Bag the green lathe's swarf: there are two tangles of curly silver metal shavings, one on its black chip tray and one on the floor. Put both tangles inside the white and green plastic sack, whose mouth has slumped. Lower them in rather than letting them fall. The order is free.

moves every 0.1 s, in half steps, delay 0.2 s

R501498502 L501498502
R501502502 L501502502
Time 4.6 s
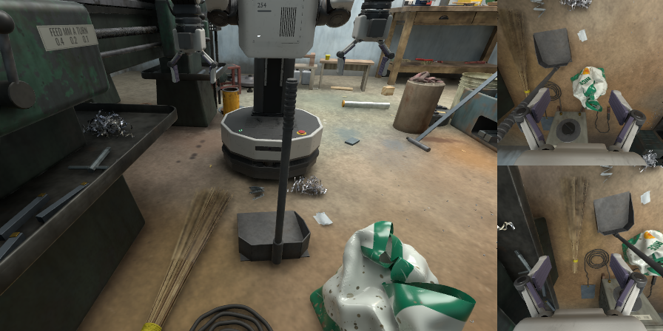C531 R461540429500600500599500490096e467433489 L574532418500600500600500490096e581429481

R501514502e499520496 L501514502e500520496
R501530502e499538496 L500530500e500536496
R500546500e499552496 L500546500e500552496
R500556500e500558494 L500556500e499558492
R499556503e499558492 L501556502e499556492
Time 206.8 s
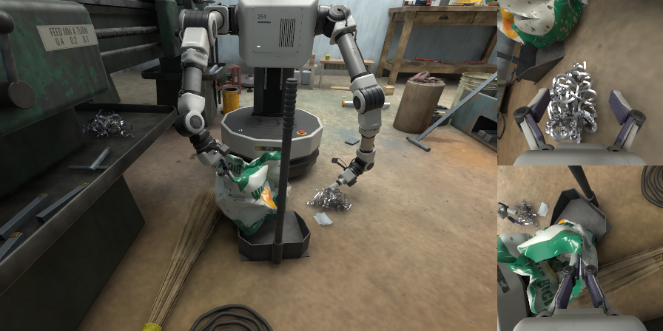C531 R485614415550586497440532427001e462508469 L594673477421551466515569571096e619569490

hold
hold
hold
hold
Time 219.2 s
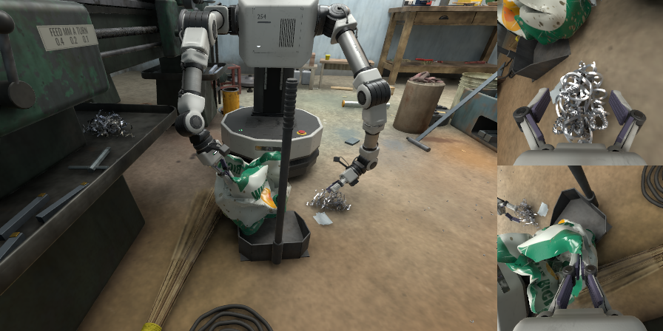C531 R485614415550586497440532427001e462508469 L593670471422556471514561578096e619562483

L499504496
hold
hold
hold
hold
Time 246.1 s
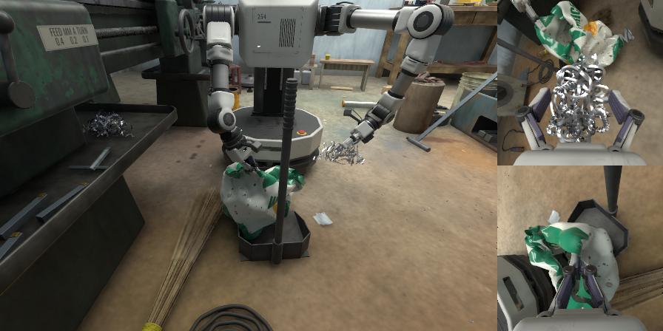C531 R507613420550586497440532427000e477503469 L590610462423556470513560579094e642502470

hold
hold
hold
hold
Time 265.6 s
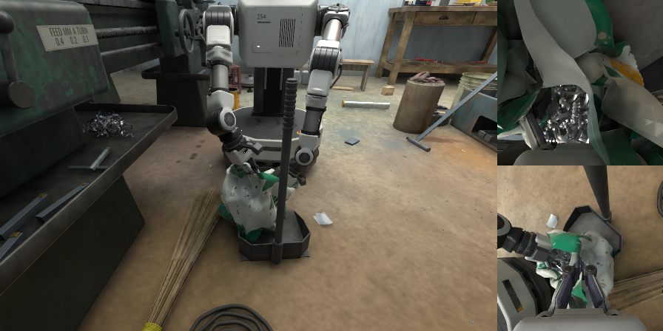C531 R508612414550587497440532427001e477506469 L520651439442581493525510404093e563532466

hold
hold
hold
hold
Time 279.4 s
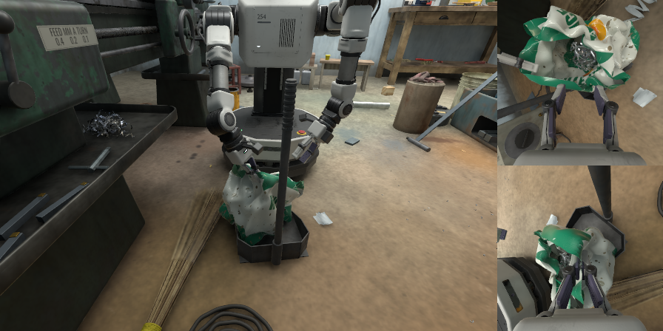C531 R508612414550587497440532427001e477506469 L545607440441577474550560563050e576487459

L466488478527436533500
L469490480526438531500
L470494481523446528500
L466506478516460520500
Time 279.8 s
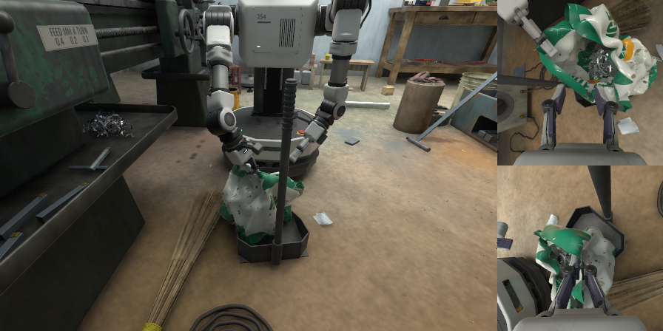C531 R508612414550586497440532427001e477506469 L539605435439570462506551586050e569488460

L465518475511474513500
L466526472505486507500
L472526476
L482518487
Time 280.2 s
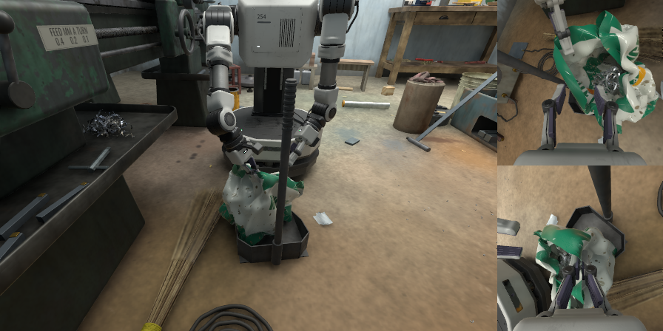C531 R508612414550586497440532427001e477506469 L532608430441567455477540589050e563493462

hold
hold
L500498500
hold
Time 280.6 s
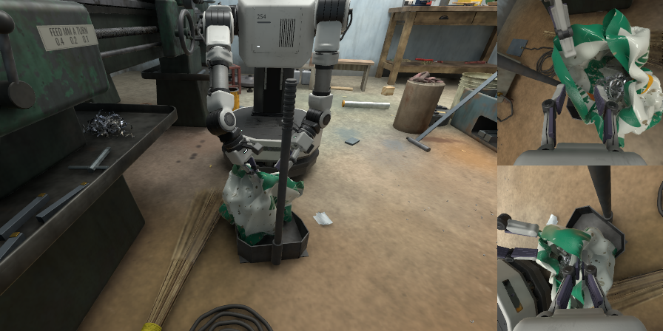C531 R508612414550586497440532427001e477506469 L530610428441567454477540588050e561496462

hold
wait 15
L495508491
L489518481
L484526474
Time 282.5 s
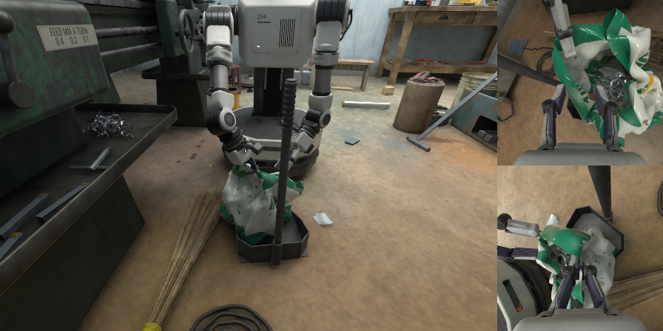C531 R508612414550586497440532427001e477506469 L529611428441567454477541588050e561496462

L483526472
L486524473
L490522474
L495518474
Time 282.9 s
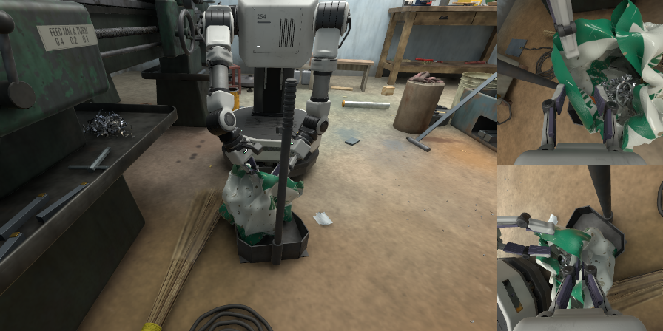C531 R508612414550586497440532427001e477506469 L526617422441567454477540588050e561502462

L495514476
L495512476
L497512480501500497500
L499508485
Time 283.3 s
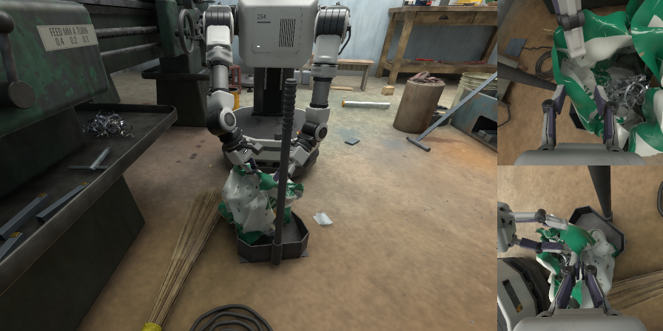C531 R508612414550587497440532427001e477506469 L525619417441567454477541588050e563507461

hold
hold
hold
hold
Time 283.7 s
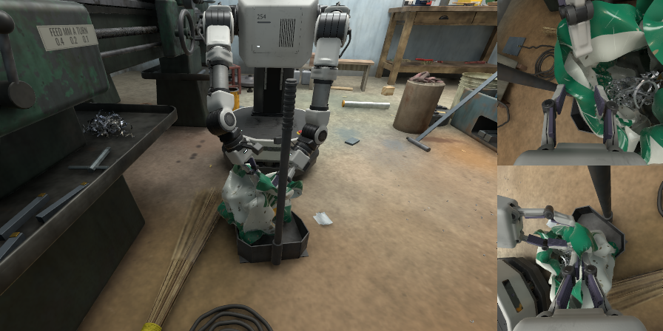C531 R508612414550587497440532427001e477506469 L525621415442567454477540589050e563508461

hold
L499498503
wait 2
L498498501
hold
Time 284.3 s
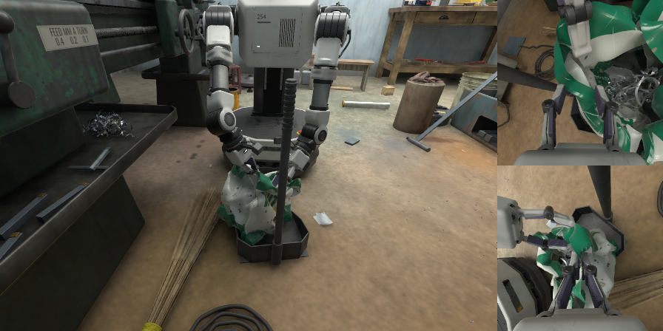C531 R508612414550587497440532427001e477506469 L525621416442567454477540589050e563508461

hold
hold
hold
L501498502499500503460
L503498501499498503460
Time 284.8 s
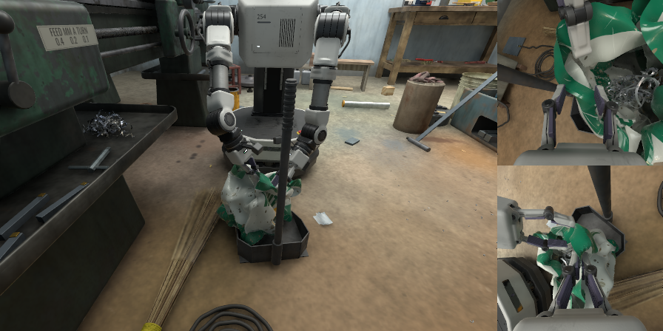C531 R508612414550587497440532427001e477506469 L524621416442567454477540589050e563508461

L503500501498498501460
L501500502500500500490
L499500503500502500486
hold
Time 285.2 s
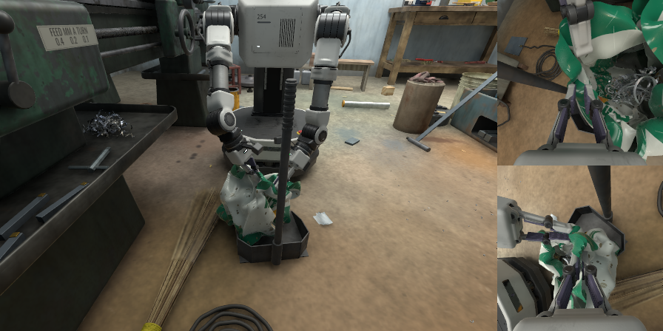C531 R508612414550587497440532427000e477506469 L525621416442567453476541588010e563508461

hold
hold
hold
hold
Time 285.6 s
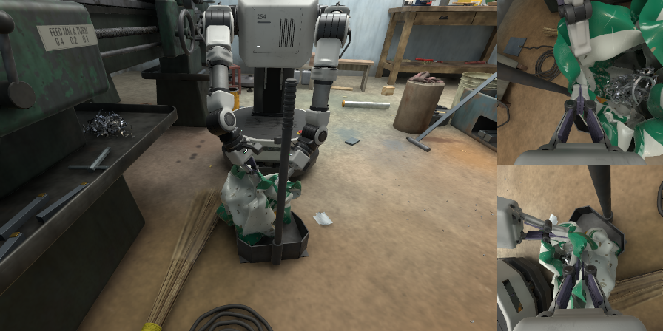C531 R508612414550586497440532427000e477506469 L525621416441567454477540588000e563508461

hold
hold
hold
hold
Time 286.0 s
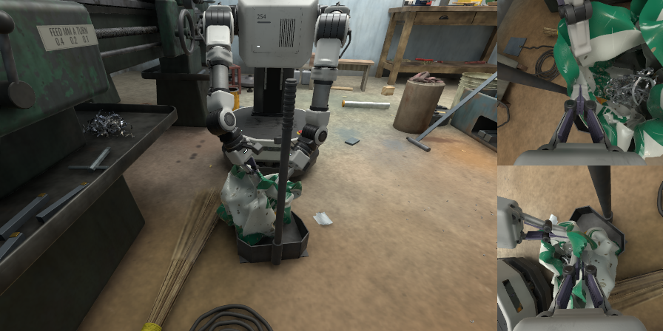C531 R508612414550586497440532427000e477506469 L525621416441567454477540588000e563508461

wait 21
L501496502
L505488509
L511478517
L515470524
L517466528
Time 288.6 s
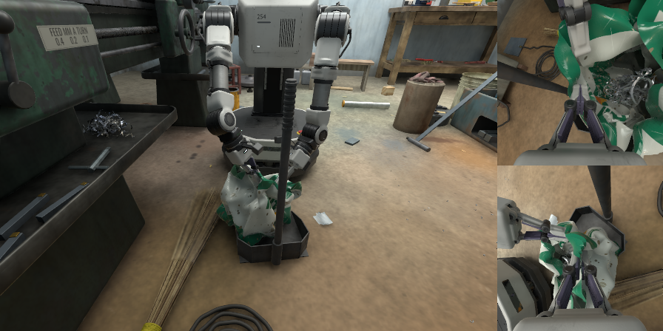C531 R508612414550586497440532427000e477506469 L526618418441567454476541588000e563506461

L516468526
L515474522
L509484512
hold
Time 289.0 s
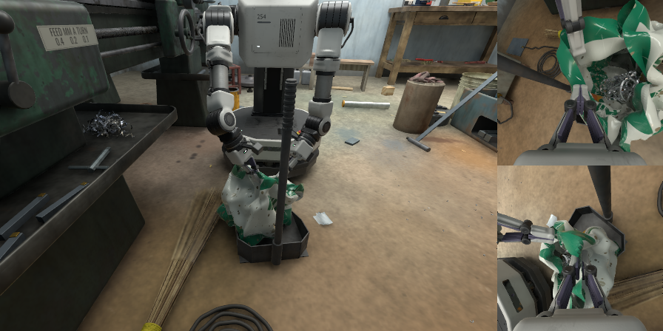C531 R508612414550586497440532427001e477506469 L529613422442567454476541588000e563499461

hold
hold
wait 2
L501496502504496500540
L503494503510490498540
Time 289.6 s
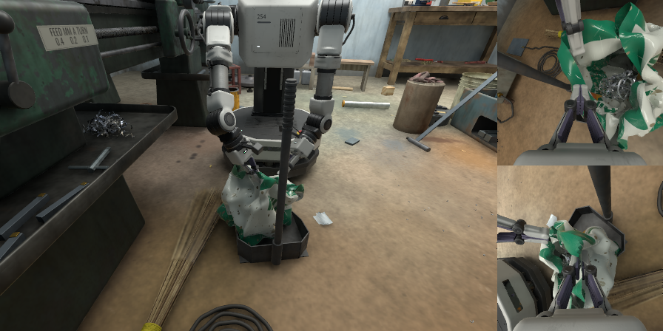C531 R508612414550586497440532427001e477506469 L529613422441567454477540588000e563499461

L505490502518486498540
L505490502525482497540
L507488502529480498528
L508488504531478497500
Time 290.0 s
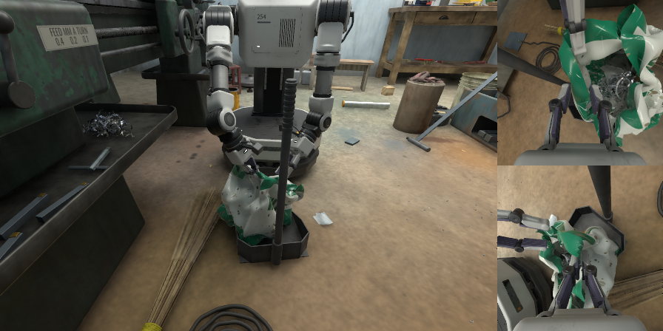C531 R508612414550586497440532427001e477506469 L530612423446572457470531590055e562495462

L507486506531478497500
L506486504531478497500
L506488504529478498500
L507488502526480497500
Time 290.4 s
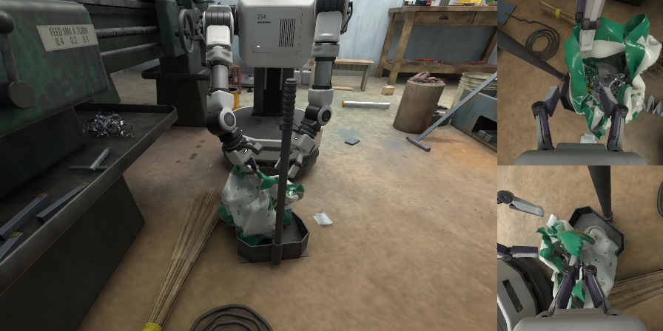C531 R508612414550586497440532427001e477506469 L531610423452580464458516590070e560489463

L506490504523484498500
L503492503516490498500
L503496503508494499500
hold
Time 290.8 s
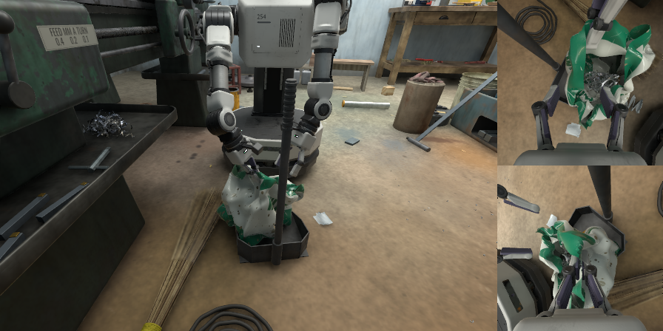C531 R508612414550586497440532427001e477506469 L532608424457586473447501585070e559486464

hold
hold
hold
hold
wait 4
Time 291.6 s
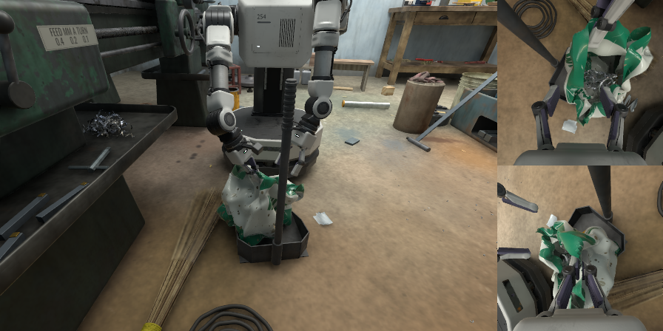C531 R508612414550586497440532427001e477506469 L532608424458587473446500584070e559486464

hold
hold
hold
hold
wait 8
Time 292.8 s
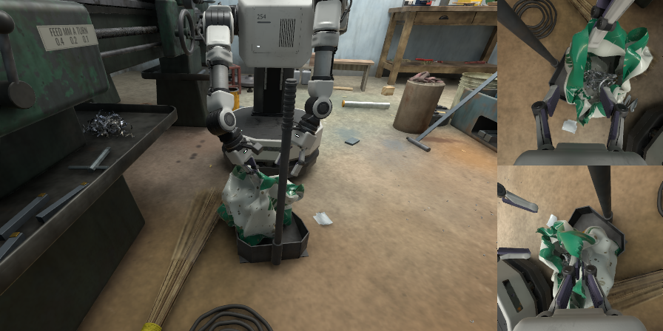C531 R508612414550586497440532427001e477506469 L532608424458587473446500584070e559486464

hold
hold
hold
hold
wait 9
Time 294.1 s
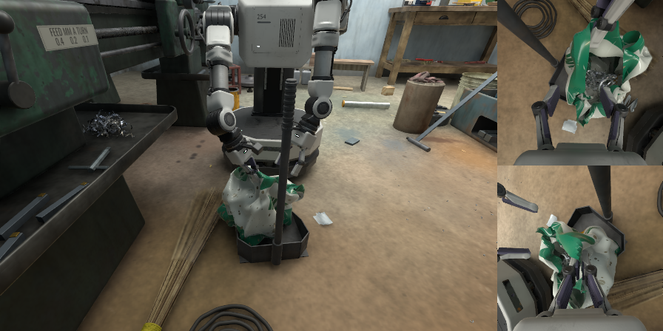C531 R508612414550586497440532427001e477506469 L532608424458587473446500584070e559486464

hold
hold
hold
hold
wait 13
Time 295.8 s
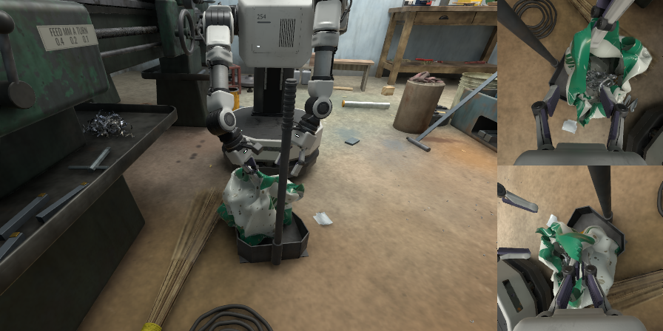C531 R508612414550586497440532427001e477506469 L532608424458587473446500584070e559486464

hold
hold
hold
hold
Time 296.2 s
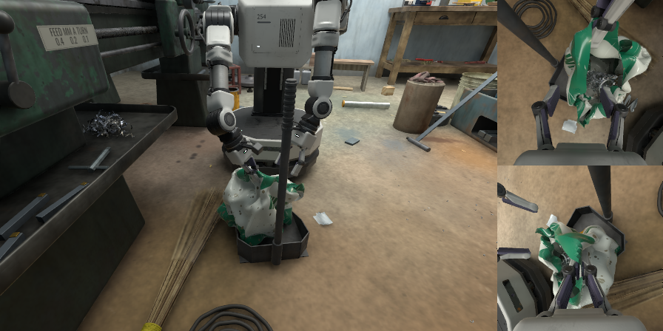C531 R508612414550586497440532427001e477506469 L532608424458587473446500584070e559486464

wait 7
L497500499
L490510489498500505500
L482524479493500511500
L474536469490500514500
L470542466490500514500
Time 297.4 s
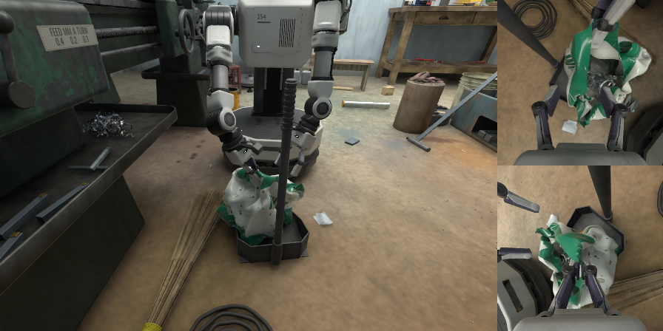C531 R508612414550586497440532427001e477506469 L531609422456586473447500585070e560489463

L470542471493500511500
L475540477496500506500
L479538484
L480538486
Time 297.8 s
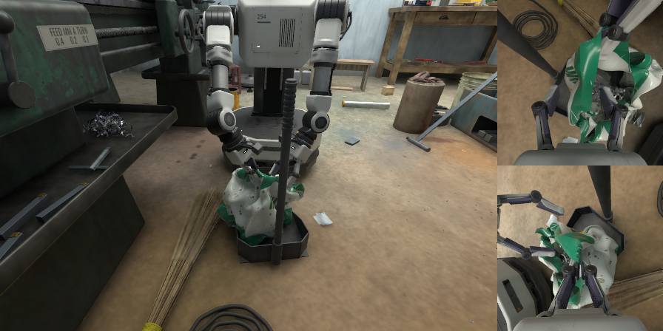C531 R508612414550586497440532427001e477506469 L526617416449580469447499585070e561501462

L481536490498500501500
L484532491
L490520495
hold
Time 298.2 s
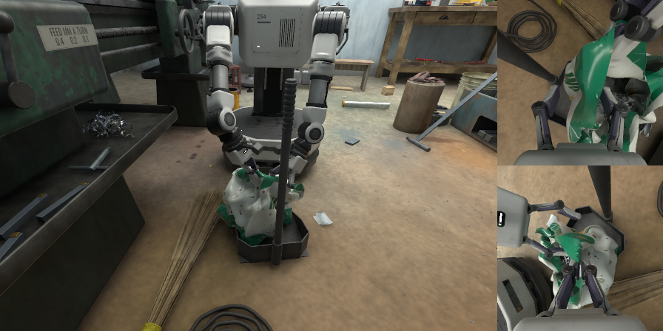C531 R508612414550586497440532427001e477506469 L522625414449580468447500585070e561510462

hold
hold
hold
hold
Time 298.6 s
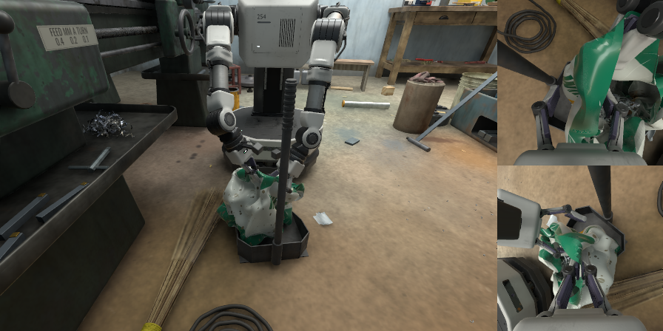C531 R508612414550586497440532427001e477506469 L521626413449580468447500585070e561512462

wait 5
L501498502500500500460
L503498501500500500460
L503498501500500500460
L501498502500500500460
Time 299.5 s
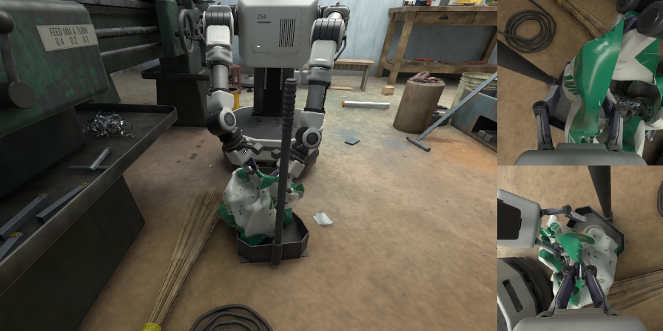C531 R508612414550586497440532427001e477506469 L521626413449580468447500585050e561512462

L501498502500500500471
hold
L501498502
R498496501
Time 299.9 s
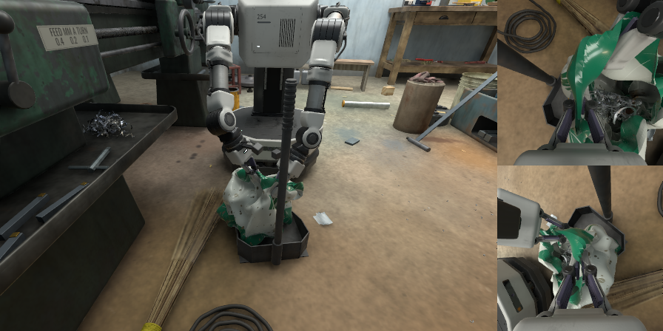C531 R508612414550586497440532427001e477506469 L521626413449580468447500585001e561512462

hold
hold
hold
hold
hold
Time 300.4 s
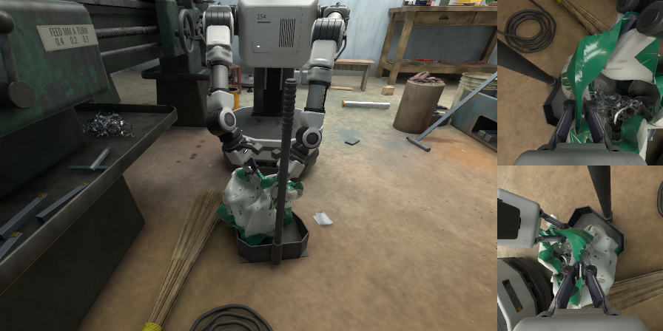C531 R508612414550586497440532427001e477506469 L521626413449580468447500585001e561512462

hold
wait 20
R501498502500500500529
hold
hold
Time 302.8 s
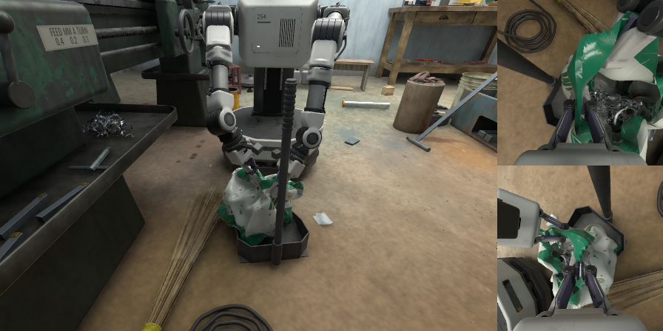C531 R508612414550587497440532427000e477506469 L521626413449580468447500585001e561512462

hold
hold
hold
hold
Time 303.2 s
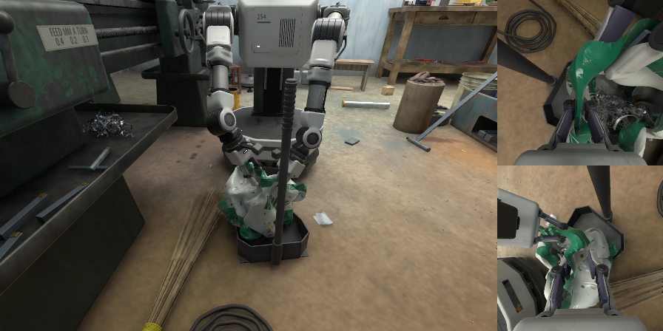C531 R508612414550587497440532427029e477506469 L521626413449580468447500585001e561512462

hold
hold
hold
hold
